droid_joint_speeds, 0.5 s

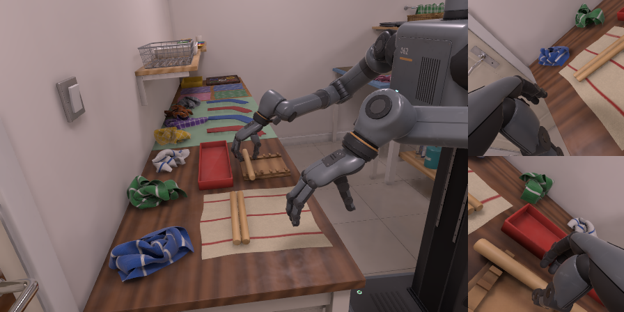R joints 13 52 -31 114 26 -65 45, 566 -255 856, 0 0 -100, 100 3 0, 35, tips 17 21 123, 26 73 125, 6 73 124, -15 74 121. L joints -5 88 -14 144 41 -62 64, 456 269 962, -1 1 -100, -100 1 1, 96, tips 17 13 122, 29 -106 123, 6 -107 125, -18 -107 121. Torso joints 663. Base. Camera 632 783 1325, -1 -91 -41, -100 5 -8

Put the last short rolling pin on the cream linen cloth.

[-0.02, -0.03, -0.03, -0.05, -0.05, 0.05, 0.01, 0.63, 0.000, 0.000, 0.000, 0.000, 0.000, 0.000, 0.000, 0.000, 0.000, 0.000, 0.000, 0.000, 0.00, 0.00, 0.00, 0.00, 0.00, 0.00, 0.00, 0.00, 0.000, 0.000, 0.000, 0.000, 0.000, 0.000, 0.000, 0.000, 0.000, 0.000, 0.000, 0.000, 0.000, 0.000, 0.000, 0.000]
